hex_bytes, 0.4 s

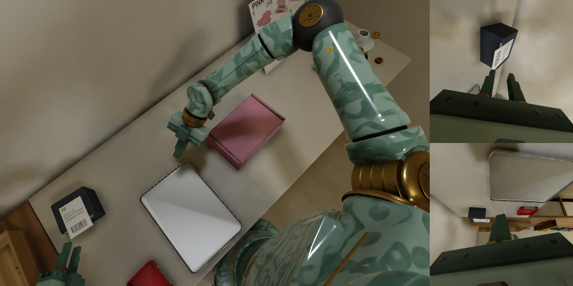R -134 638 234, -44 74 -51, 84 13 -53, 0. L -440 704 -39, -19 40 89, -25 -90 35, 27. Base. Camera 827, -3 92 39, 100 3 0

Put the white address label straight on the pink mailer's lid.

800800800800800800FF08336EF9947F781580EC12800800800
